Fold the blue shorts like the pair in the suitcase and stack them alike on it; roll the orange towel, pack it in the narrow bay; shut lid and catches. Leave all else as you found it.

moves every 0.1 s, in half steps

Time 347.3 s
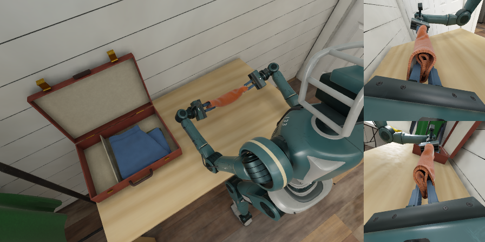C557 R576722443415526453447451569014e650724401 L531723417585526546534542416018e525725331

R506516497474512470500 L500516492462488495500e504504496
R506518494474512470500 L500518492462488495500
R507518496474514470500 L500516494463488494500
R506518497474514470500 L500516494462486492500
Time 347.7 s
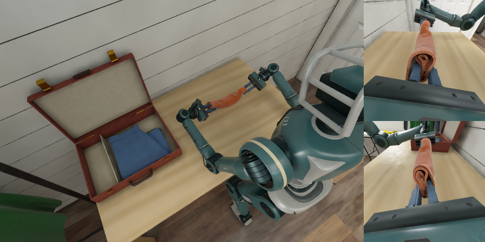C557 R577725442418534455446476581014e652725400 L531726416582534545542517411018e526726330

R506516497474514470500 L499516493462486495500
R506516497475516471500 L499518493462486495500
R506516497476516473500 L499516493465486495500
R506510500485510481500 L499510496477490497500
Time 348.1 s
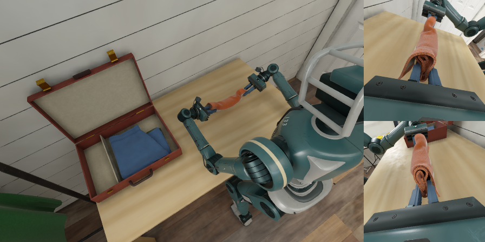C557 R577728441420542456453501588014e653725399 L532730415579542544551492415018e526726329

R506504500
hold
hold
R503500503
